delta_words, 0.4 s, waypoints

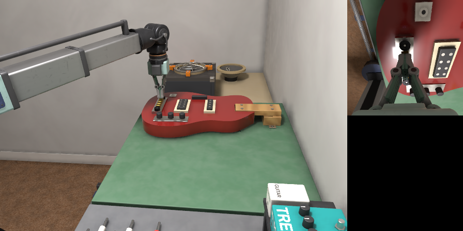R -72 436 1090, 0 100 0, 99 0 -15, 0. Base. Camera 526, -2 44 90, 100 5 0

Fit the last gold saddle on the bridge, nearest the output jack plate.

R up 3 open 23
